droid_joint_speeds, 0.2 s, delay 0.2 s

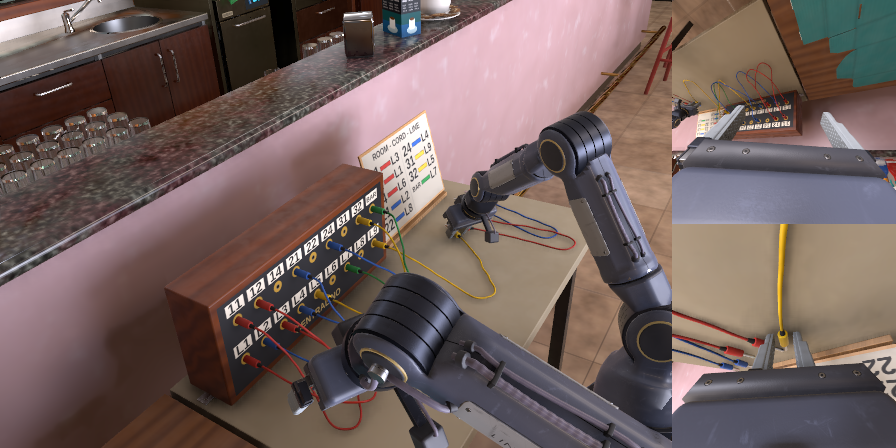R joints -14 34 -52 95 20 17 -12, 551 -467 16, 48 -30 -82, 53 85 0, 26. L joints -21 -28 -17 91 -10 84 -32, 312 331 326, 53 -28 -80, 47 88 0, 110. Torso joints 323. Base. Camera 3 719 832, 53 -68 -51, -81 -57 -8

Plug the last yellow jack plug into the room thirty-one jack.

[0.00, 0.00, 0.00, 0.00, 0.00, 0.00, 0.00, 0.98, 0.00, 0.00, 0.00, 0.00, 0.00, 0.00, 0.00, 0.00, 0.000, 0.000, 0.000, 0.00]
